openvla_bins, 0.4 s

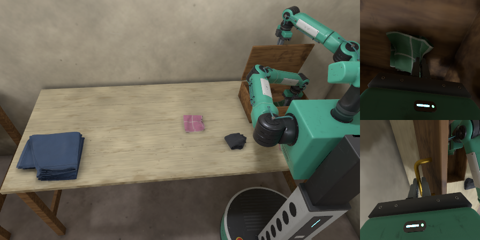R 612 -451 1526, -4 68 73, 11 73 -67, 10. L 707 -97 1640, -13 68 72, 98 -1 18, 4. Base. Camera 1169, 3 -67 -74

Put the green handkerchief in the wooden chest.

128 128 128 128 128 128 16 129 129 129 128 128 128 6 128 128 128
